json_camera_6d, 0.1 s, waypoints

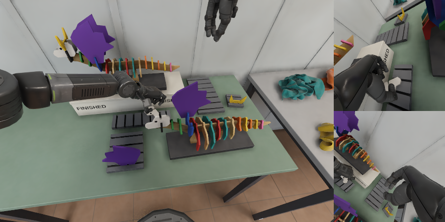R 131 -214 424, -2 61 79, -31 -75 58, 13, tips 15 33 124, 23 61 126, 6 61 126, -10 41 66, -22 39 60. L -51 -13 698, 3 63 77, -74 53 -40, 21, tips 17 -21 107, 17 -71 107, 6 -44 74, -10 -40 66, -21 -39 59. Base. Head -8 47. Camera 1401, 0 -66 -75
{"right": {"position": [0.131, -0.214, 0.424], "rotation": [-0.951, 0.234, -0.204, -0.310, -0.754, 0.579], "gripper": 0.013, "thumb": [0.015, 0.033, 0.124], "index": [0.023, 0.061, 0.126], "middle": [0.006, 0.061, 0.126], "ring": [-0.010, 0.041, 0.066], "little": [-0.022, 0.039, 0.060]}, "left": {"position": [-0.051, -0.013, 0.698], "rotation": [0.667, 0.564, -0.488, -0.745, 0.531, -0.404], "gripper": 0.021, "thumb": [0.017, -0.021, 0.107], "index": [0.017, -0.071, 0.107], "middle": [0.006, -0.044, 0.074], "ring": [-0.010, -0.040, 0.066], "little": [-0.021, -0.039, 0.059]}, "base": [0.000, 0.000, 0.000], "head": [-0.138, 0.826]}

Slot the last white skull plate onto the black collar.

{"right": {"position": [0.132, -0.214, 0.423], "rotation": [-0.951, 0.235, -0.202, -0.310, -0.755, 0.578], "gripper": 0.013, "thumb": [0.014, 0.033, 0.125], "index": [0.023, 0.061, 0.126], "middle": [0.007, 0.061, 0.126], "ring": [-0.010, 0.041, 0.066], "little": [-0.021, 0.039, 0.060]}, "left": {"position": [-0.051, 0.004, 0.717], "rotation": [0.667, 0.564, -0.487, -0.744, 0.532, -0.404], "gripper": 0.022, "thumb": [0.017, -0.020, 0.107], "index": [0.017, -0.072, 0.107], "middle": [0.006, -0.044, 0.074], "ring": [-0.010, -0.040, 0.066], "little": [-0.021, -0.039, 0.059]}, "base": [0.000, 0.000, 0.000], "head": [-0.154, 0.828]}
